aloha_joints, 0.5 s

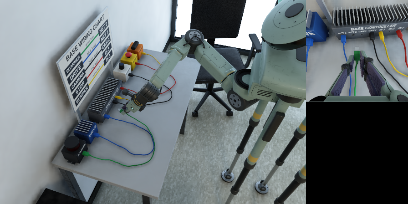R joints 38 108 -93 118 -111 79 91, 766 142 68, 57 -7 -82, -11 -99 1, 16. Torso joints 599. Base. Camera 350 918 1093, 22 -63 -74, -95 -32 0
[0.657, 1.877, -1.619, 2.054, -1.945, 1.377, 1.595, 0.13, 0.599, 0.000, 0.000, 0.000]

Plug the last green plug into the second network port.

[0.682, 1.854, -1.616, 2.006, -1.931, 1.288, 1.421, 0.00, 0.599, 0.000, 0.000, 0.000]
